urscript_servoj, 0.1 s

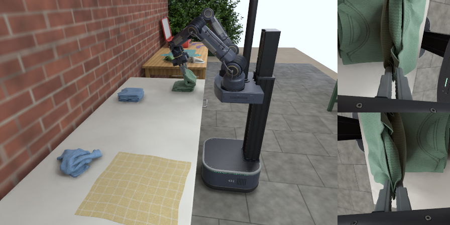R joints -1 36 10 96 -22 73 -65, 415 -167 955, -33 0 -94, 94 0 -33, 7. L joints -22 53 15 80 -17 76 -44, 414 -40 955, -34 0 -94, -94 0 34, 6. Torso joints 530. Base. Camera 232 1602 1457, 17 -87 -46, -98 -17 -3
servoj([-0.0148, 0.6253, 0.1775, 1.6753, -0.3785, 1.2815, -1.1412]) # right
rq_move(239) # right
servoj([-0.3818, 0.9241, 0.2593, 1.4042, -0.2972, 1.3314, -0.7745]) # left
rq_move(242) # left
set_torso([0.530])
set_base([0.000, 0.000, 0.0000])

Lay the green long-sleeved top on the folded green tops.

servoj([-0.0090, 0.7170, 0.1688, 1.5720, -0.3665, 1.3595, -1.1629]) # right
rq_move(245) # right
servoj([-0.3531, 1.0033, 0.2603, 1.3017, -0.2769, 1.4090, -0.8183]) # left
rq_move(254) # left
